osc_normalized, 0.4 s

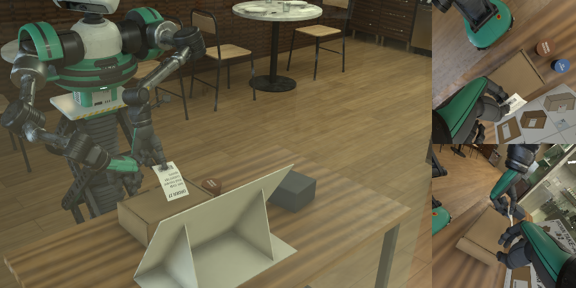R 575 -218 176, 0 14 -99, 0 99 14, 14, tips 15 33 124, 24 61 126, 6 62 125, -10 40 66, -21 39 60. L 554 -84 190, 82 3 -58, 58 1 82, 0, tips 15 -40 124, 24 -52 125, 6 -50 124, -10 -43 56, -22 -42 51. Base. Camera 1618 -772 888, -69 57 -44, 64 77 0

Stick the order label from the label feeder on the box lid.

[0.000, 0.000, 0.000, 0.000, 0.000, 0.000, 0.72, 0.000, 0.000, 0.000, 0.000, 0.000, 0.000, 0.000, 0.000, 0.000, 0.000, 0.000, 0.000, 0.000, 0.000, 0.000, -0.018, -0.059, -0.015, 0.001, 0.001, -0.005, 1.00, 0.000, 0.000, 0.000, 0.000, 0.000, 0.000, 0.000, 0.000, 0.000, 0.000, 0.000, 0.000, 0.000, 0.000, 0.000, 0.000, 0.000, 0.000]
